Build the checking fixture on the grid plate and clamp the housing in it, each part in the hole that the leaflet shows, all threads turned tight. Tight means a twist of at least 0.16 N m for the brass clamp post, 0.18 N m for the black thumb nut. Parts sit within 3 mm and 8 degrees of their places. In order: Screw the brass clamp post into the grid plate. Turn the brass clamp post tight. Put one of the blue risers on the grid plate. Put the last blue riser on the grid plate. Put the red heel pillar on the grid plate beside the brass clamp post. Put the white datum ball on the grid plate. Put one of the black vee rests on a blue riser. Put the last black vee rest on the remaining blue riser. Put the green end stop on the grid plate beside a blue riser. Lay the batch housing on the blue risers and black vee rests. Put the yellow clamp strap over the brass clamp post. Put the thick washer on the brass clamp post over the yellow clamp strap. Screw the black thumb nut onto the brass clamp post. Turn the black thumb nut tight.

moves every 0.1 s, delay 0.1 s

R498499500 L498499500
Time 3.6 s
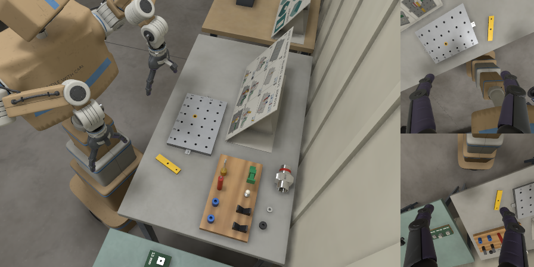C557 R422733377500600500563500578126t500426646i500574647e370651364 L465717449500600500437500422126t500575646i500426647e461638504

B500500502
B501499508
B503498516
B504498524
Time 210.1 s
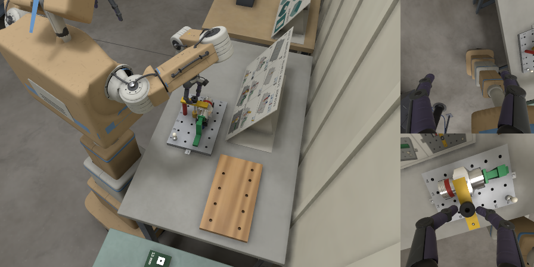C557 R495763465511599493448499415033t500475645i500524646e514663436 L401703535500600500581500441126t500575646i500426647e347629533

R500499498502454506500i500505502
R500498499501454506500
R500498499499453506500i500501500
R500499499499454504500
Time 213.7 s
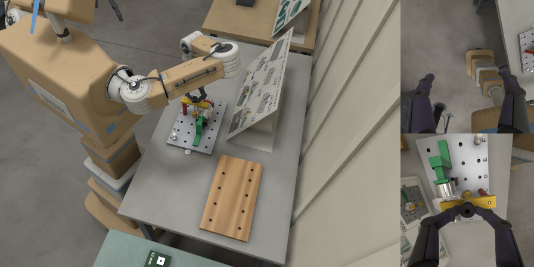C557 R495763465501600500416501555023t500480646i500520646e521670425 L402703535500600500581500441126t500575646i500426647e347629533

R499499499501560500500e500496500
R499498499500562500500t500511496i500485495
R499499499500562500500t500504499i500494499
R499499499500552500500t500499500i500501500e501503500
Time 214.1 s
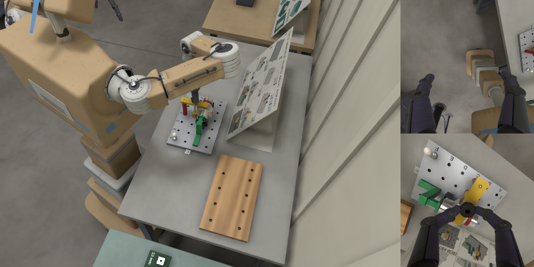C557 R495763465500600500490500600023t500481646i500520646e521669425 L402702535500600500581500441126t500575646i500426647e347629533

R499499499500511500500t500496500i500503500 Le503503502
R499499499500467500500t500495500i500504500
R499499499500444500500
R499498500500439500500e499492502
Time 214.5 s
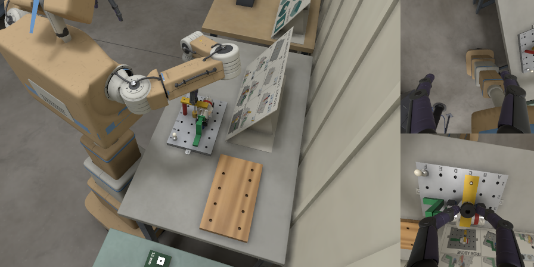C557 R495763465500600499509501600031t500477646i500524647e521670425 L402703535500600500581500441126t500575646i500426647e348630534

R499498499500439500500t500498500
R499498499500438500500
R499499499500438500500e498493503
R499499499500438500500
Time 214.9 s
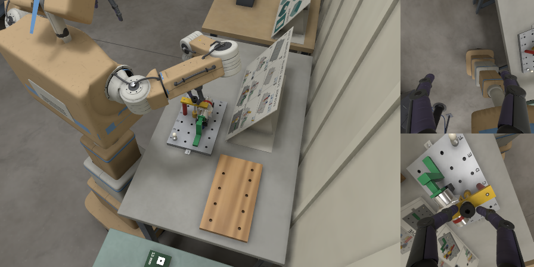C557 R495763465500600500428500570035t500474646i500525647e520667426 L402703535500600500581500441126t500575646i500426647e348630534

R499498499500439500500
R499499499500438500500
R499499499500439500500e496493505
R499498499500440500500
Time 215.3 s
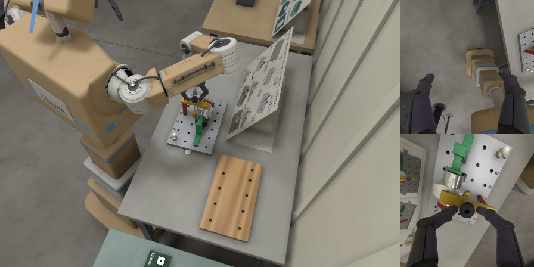C557 R495763465500600500401500486036t500473646i500526647e520665426 L402703535500600500581500441126t500575646i500426647e348629534

R499498499500439500500
R499499499500439500500
R499499500501440500500e497493503
R499499499501439500500e499499501
